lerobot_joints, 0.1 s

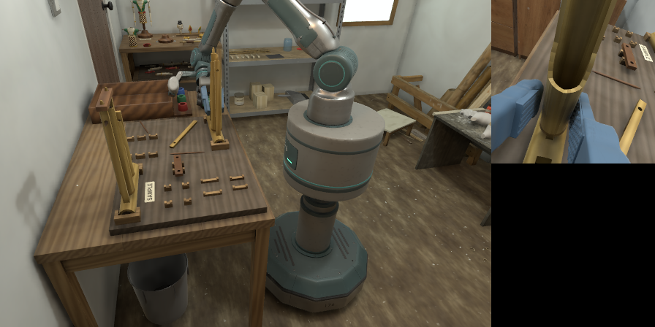R joints 37 44 107 44 80 21, 447 -99 859, -3 87 -49, 100 4 2, 31. Torso joints 101. Base. Camera 515 975 1356, -15 -81 -56, -98 18 2
{"j1.pos": 36.7, "j2.pos": 43.8, "j3.pos": 107.4, "j4.pos": 43.8, "j5.pos": 80.0, "j6.pos": 21.2, "grip.pos": 35, "t1.pos": 101.1, "forward.pos": 0.0, "left.pos": 0.0, "turn_left.pos": 0.0}

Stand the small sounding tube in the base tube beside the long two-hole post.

{"j1.pos": 36.7, "j2.pos": 43.8, "j3.pos": 107.4, "j4.pos": 43.8, "j5.pos": 80.0, "j6.pos": 21.3, "grip.pos": 41, "t1.pos": 101.1, "forward.pos": 0.0, "left.pos": 0.0, "turn_left.pos": 0.0}
